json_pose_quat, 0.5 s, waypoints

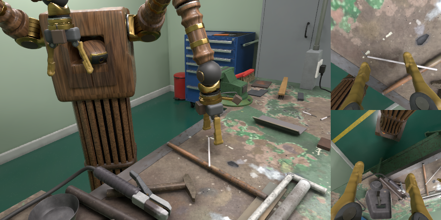R 365 -2 1136, 0 0 -100, 0 100 0, 100. L 411 429 907, -5 9 -99, 99 16 -4, 81. Camera 1095 242 1304, -91 5 -40, 7 100 -5
{"right": {"position": [0.365, -0.002, 1.136], "rotation": [0.001, 0.000, -1.000, 0.002], "gripper": 0.100}, "left": {"position": [0.411, 0.429, 0.907], "rotation": [0.050, -0.649, -0.759, -0.018], "gripper": 0.081}}

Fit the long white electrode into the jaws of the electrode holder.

{"right": {"rotation": [0.000, 0.000, -1.000, 0.001]}, "left": {"position": [0.422, 0.425, 0.913], "rotation": [0.104, -0.552, -0.827, -0.022], "gripper": 0.071}}
